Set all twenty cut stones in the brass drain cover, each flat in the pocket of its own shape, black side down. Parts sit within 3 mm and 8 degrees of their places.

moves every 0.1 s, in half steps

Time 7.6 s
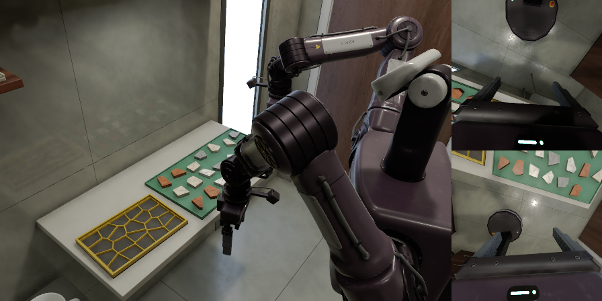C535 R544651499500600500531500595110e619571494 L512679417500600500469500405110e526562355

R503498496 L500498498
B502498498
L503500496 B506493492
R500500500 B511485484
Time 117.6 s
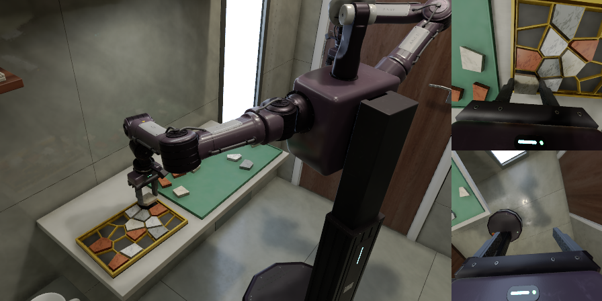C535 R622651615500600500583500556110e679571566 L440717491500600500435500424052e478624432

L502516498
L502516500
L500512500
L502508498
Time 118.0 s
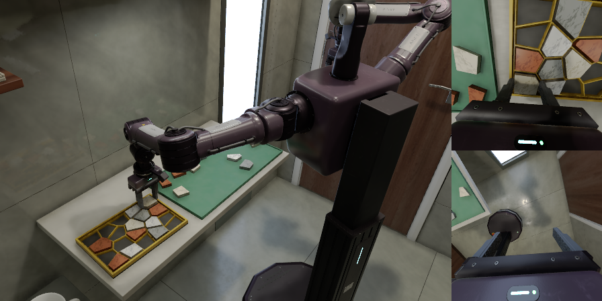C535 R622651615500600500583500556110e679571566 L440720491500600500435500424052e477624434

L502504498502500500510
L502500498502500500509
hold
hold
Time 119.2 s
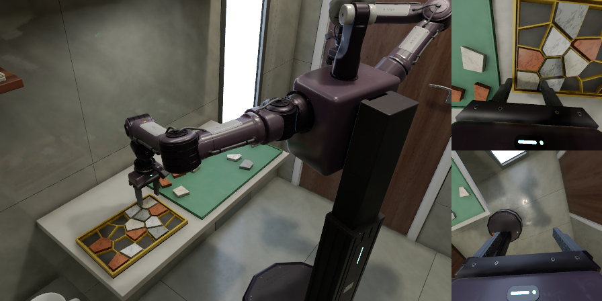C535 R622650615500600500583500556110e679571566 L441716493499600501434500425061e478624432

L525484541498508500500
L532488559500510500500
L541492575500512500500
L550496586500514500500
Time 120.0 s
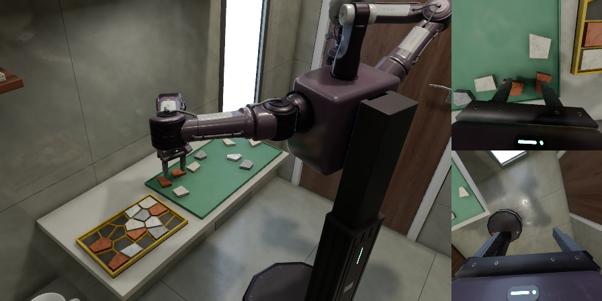C535 R622651615500600500583500556110e680571566 L460714529499600500420499440061e468625456

L557498602500516500500
L559502600500516498500e491490606
L556502597502516500500e499486606
L548502592502516500500e508480601
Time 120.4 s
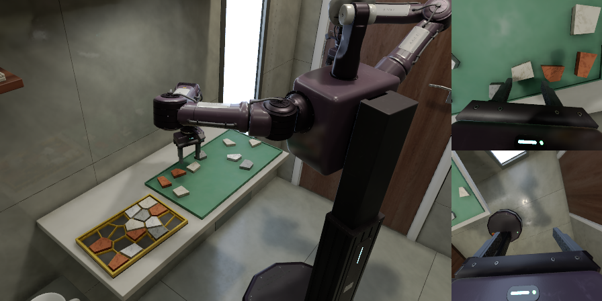C535 R622650615500600500583500556110e680571566 L473715551500600500413500450061e466623479

L545506577500514500500e514474594
L535506565500510500500e516482578
L526506547502508500500e515496553
L519506532502506500500
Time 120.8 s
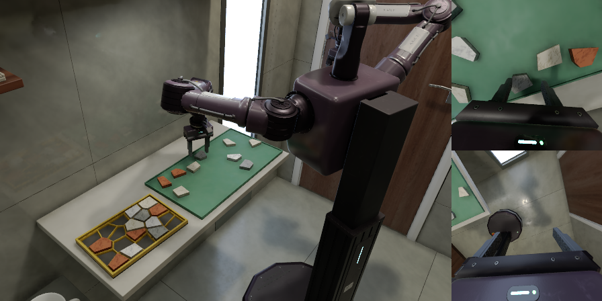C535 R623651616500600500583500557110e680572566 L480717564500600500410500457061e469620496

L511502518
L505500507
L504500501500502500500
hold
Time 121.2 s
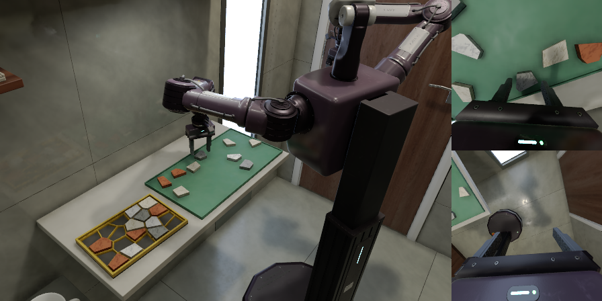C535 R623651615500600500583500556110e680572565 L481717567500600500409500459061e470620499

hold
hold
hold
L498498498
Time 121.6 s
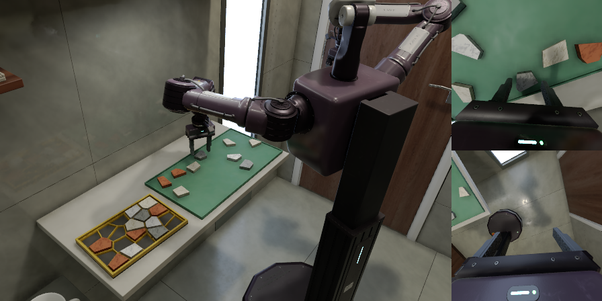C535 R623651615500600500583500556110e680572565 L481717567500600500409500459061e470620499

L497498495
hold
hold
hold
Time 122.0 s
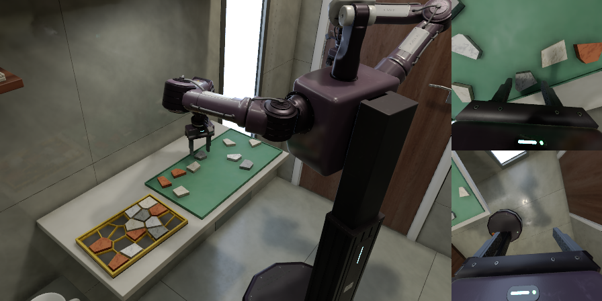C535 R623651615500600500583500556110e680572565 L481717566500600500409500458061e470620499

L500510498
L500520498
L500520498
L500512498
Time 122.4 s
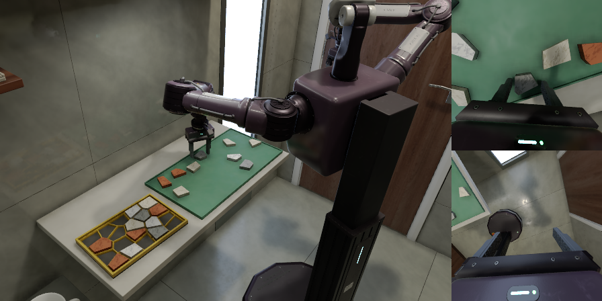C535 R623651615500600500583500556110e680572565 L481721566500600500409500458061e470622499

L501506496
hold
hold
L500498498500498500481
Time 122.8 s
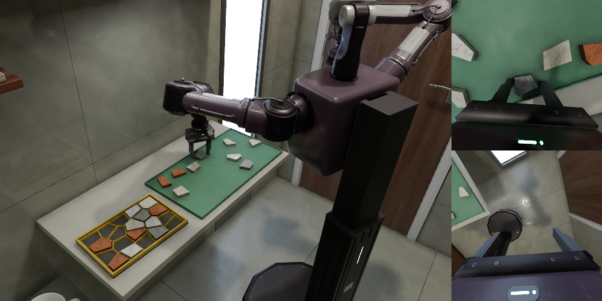C535 R623651615500600500583500556110e680572565 L481721566500600500409500458061e470622499

hold
hold
L500500498
hold
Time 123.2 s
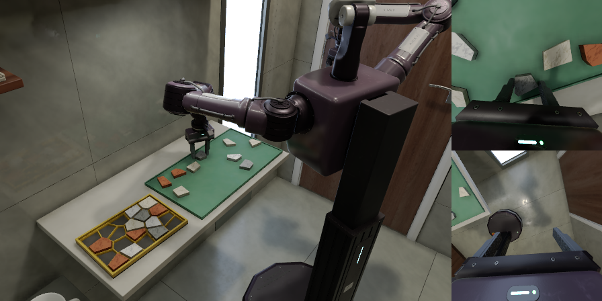C535 R623651615500600500583500556110e680572565 L481721566500600500409500458051e470622499

hold
hold
hold
L500486498
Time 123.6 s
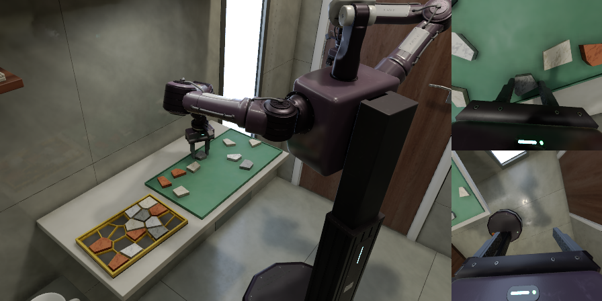C535 R623651615500600500583500556110e680572565 L481721566500600500409500458051e470622499

L499472496502502500500
L494466489502508500500
L488470477500516500500
L478476462498528498500
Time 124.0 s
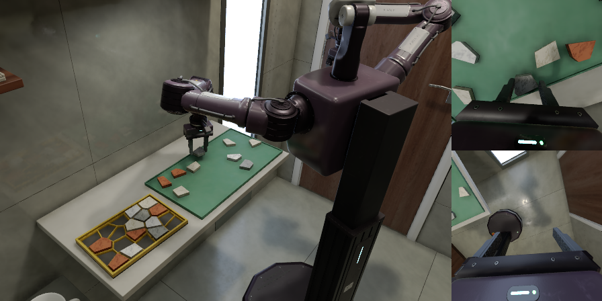C535 R623651615500600500583500556110e680572565 L479715563500600500406500466051e469619495

L469484448498540498500e488480453
L457490433500552500500e488480441
L451494422500562500500
L447496413500568500500
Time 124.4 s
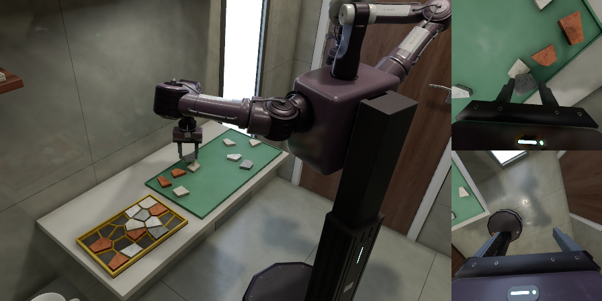C535 R623651615500600500583500556110e680571566 L469713548500600500400500508051e466616482

L443496410500570500500
L441498408500572500500
L443500409500572500500
L443500409500572500500e511500429
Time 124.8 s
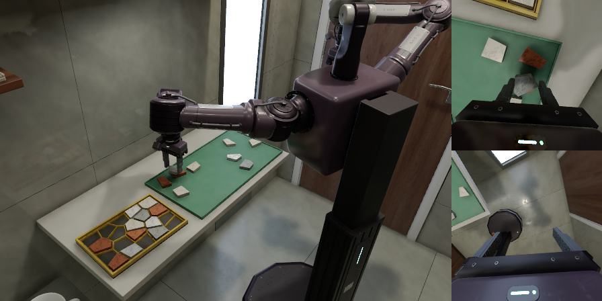C535 R622651615500600500583500556110e680571566 L456713528501600500419500558051e467616463

L443498409500574502500
L443498410500574502500
L443500409498574500500
L443498409500572500500
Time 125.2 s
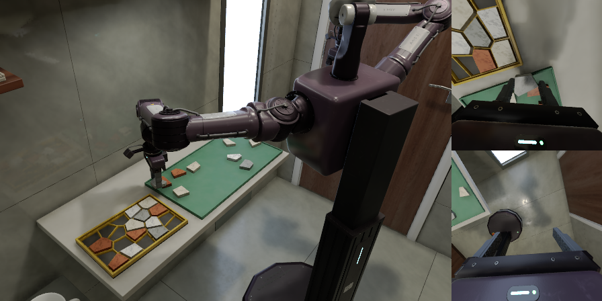C535 R622651615500600500583500556110e680571566 L443713508501600500462500592051e470619447

L443498410500572500500
L445498409500574502500
L445498411500574502500
L445498411500574500500
